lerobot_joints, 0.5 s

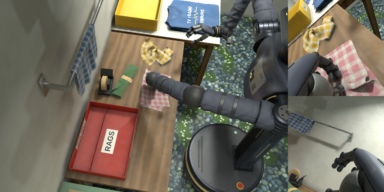R joints -13 103 -58 122 83 78 -5, 377 -370 981, 80 38 -46, 50 0 87, 46, tips 14 17 124, 24 77 126, 7 77 126, -10 40 66, -21 40 59. L joints 84 -14 -137 44 -14 34 107, 544 -157 794, 0 2 -100, 3 100 2, 18, tips 16 -31 123, 23 -64 124, 6 -65 124, -10 -40 65, -21 -39 58. Torso joints 708. Base. Camera 554 766 2099, 3 -54 -84, -99 -11 3
{"right_j1.pos": -13.0, "right_j2.pos": 103.2, "right_j3.pos": -58.4, "right_j4.pos": 122.4, "right_j5.pos": 82.8, "right_j6.pos": 78.2, "right_j7.pos": -4.6, "right_grip.pos": 48, "right_thumb_x.pos": 14.4, "right_thumb_y.pos": 16.6, "right_thumb_z.pos": 124.2, "right_index_x.pos": 23.8, "right_index_y.pos": 77.3, "right_index_z.pos": 125.7, "right_middle_x.pos": 6.6, "right_middle_y.pos": 77.4, "right_middle_z.pos": 125.6, "right_ring_x.pos": -9.8, "right_ring_y.pos": 39.8, "right_ring_z.pos": 66.3, "right_little_x.pos": -21.4, "right_little_y.pos": 39.5, "right_little_z.pos": 59.1, "left_j1.pos": 83.8, "left_j2.pos": -13.8, "left_j3.pos": -137.3, "left_j4.pos": 44.4, "left_j5.pos": -14.4, "left_j6.pos": 34.2, "left_j7.pos": 106.6, "left_grip.pos": 19, "left_thumb_x.pos": 15.8, "left_thumb_y.pos": -31.3, "left_thumb_z.pos": 123.1, "left_index_x.pos": 22.9, "left_index_y.pos": -63.9, "left_index_z.pos": 123.6, "left_middle_x.pos": 6.2, "left_middle_y.pos": -65.1, "left_middle_z.pos": 123.8, "left_ring_x.pos": -9.6, "left_ring_y.pos": -40.1, "left_ring_z.pos": 64.7, "left_little_x.pos": -21.1, "left_little_y.pos": -39.2, "left_little_z.pos": 58.3, "t1.pos": 708.1, "forward.pos": 0.0, "left.pos": 0.0, "turn_left.pos": 0.0}

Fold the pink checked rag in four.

{"right_j1.pos": -12.9, "right_j2.pos": 103.1, "right_j3.pos": -58.3, "right_j4.pos": 122.2, "right_j5.pos": 82.9, "right_j6.pos": 78.0, "right_j7.pos": -4.4, "right_grip.pos": 48, "right_thumb_x.pos": 14.5, "right_thumb_y.pos": 16.4, "right_thumb_z.pos": 124.2, "right_index_x.pos": 23.7, "right_index_y.pos": 77.1, "right_index_z.pos": 125.7, "right_middle_x.pos": 6.6, "right_middle_y.pos": 77.1, "right_middle_z.pos": 125.5, "right_ring_x.pos": -9.8, "right_ring_y.pos": 39.9, "right_ring_z.pos": 66.5, "right_little_x.pos": -21.2, "right_little_y.pos": 39.5, "right_little_z.pos": 59.2, "left_j1.pos": 83.2, "left_j2.pos": -14.2, "left_j3.pos": -137.6, "left_j4.pos": 43.4, "left_j5.pos": -14.6, "left_j6.pos": 34.6, "left_j7.pos": 106.5, "left_grip.pos": 50, "left_thumb_x.pos": 14.8, "left_thumb_y.pos": -14.2, "left_thumb_z.pos": 124.8, "left_index_x.pos": 24.3, "left_index_y.pos": -79.9, "left_index_z.pos": 125.9, "left_middle_x.pos": 6.2, "left_middle_y.pos": -78.0, "left_middle_z.pos": 126.0, "left_ring_x.pos": -9.5, "left_ring_y.pos": -40.0, "left_ring_z.pos": 66.5, "left_little_x.pos": -21.0, "left_little_y.pos": -39.1, "left_little_z.pos": 60.0, "t1.pos": 707.6, "forward.pos": 0.0, "left.pos": 0.0, "turn_left.pos": 0.0}
